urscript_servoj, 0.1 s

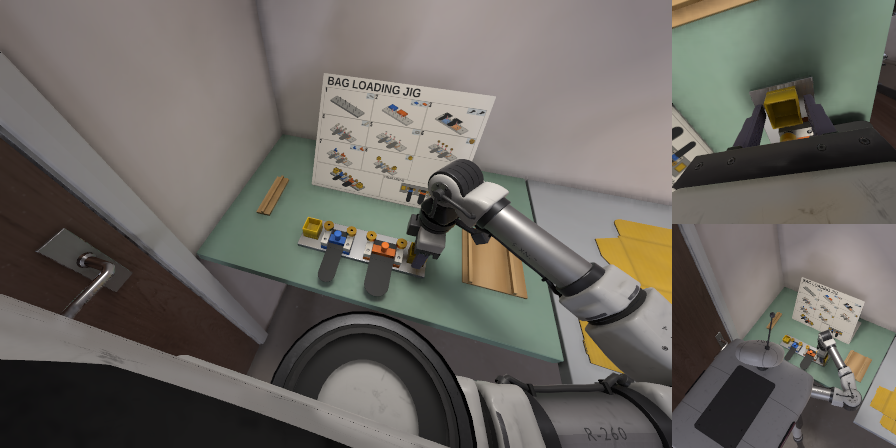R joints 81 88 -87 133 -89 94 -36, 575 -87 858, -1 0 -100, -100 2 1, 54. Torso joints 588. Base. Camera 241 20 1370, 57 16 -81, 27 -96 0
servoj([1.4157, 1.5407, -1.5162, 2.3299, -1.5471, 1.6380, -0.6365])
rq_move(130)
set_torso([0.588])
set_base([0.000, 0.000, 0.0000])

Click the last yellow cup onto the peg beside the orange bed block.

servoj([1.4125, 1.5693, -1.4568, 2.3247, -1.4861, 1.6615, -0.6348])
set_base([0.000, 0.000, 0.0003])
